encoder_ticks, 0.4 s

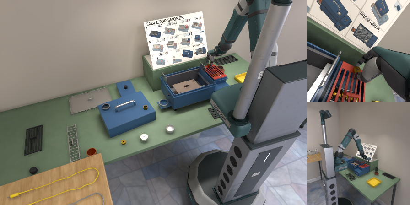R joints 4 27 131 -16 6, 531 -18 155, 1 6 -100, 99 -16 0, 7, tips 7 30 123, 17 61 125, 6 44 65. Torso joints 650. Base. Camera -532 672 960, 70 -18 -69, -28 -96 -3
2098,2359,3538,1870,2113,7,7,30,123,17,61,125,6,44,65,650,0,0,2048

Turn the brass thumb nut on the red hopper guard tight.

2107,2359,3545,1859,2177,0,25,66,107,22,28,108,6,45,63,650,0,0,2048
